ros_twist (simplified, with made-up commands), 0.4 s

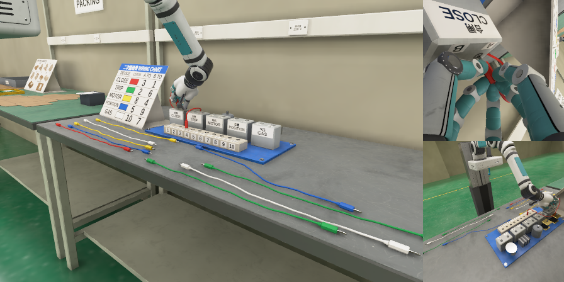R 793 153 129, 32 78 -54, 20 50 84, 11, tips 0 -25 146, 11 -4 146, 6 6 145, -5 6 144, -10 -3 147. Camera -80 -672 302, 77 57 -29, 59 -80 2

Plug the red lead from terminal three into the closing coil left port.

twist: {linear: {x: -0.002, y: -0.007, z: -0.001}, angular: {x: -0.18, y: 0.11, z: -0.02}}
gripper: {position: 0.016}
thumb: {thumb_x: 0.000, thumb_y: 0.000, thumb_z: 0.000}
index: {index_x: 0.000, index_y: 0.000, index_z: 0.000}
middle: {middle_x: 0.000, middle_y: 0.000, middle_z: 0.000}
ring: {ring_x: 0.000, ring_y: 0.000, ring_z: 0.000}
little: {little_x: 0.000, little_y: 0.000, little_z: 0.000}
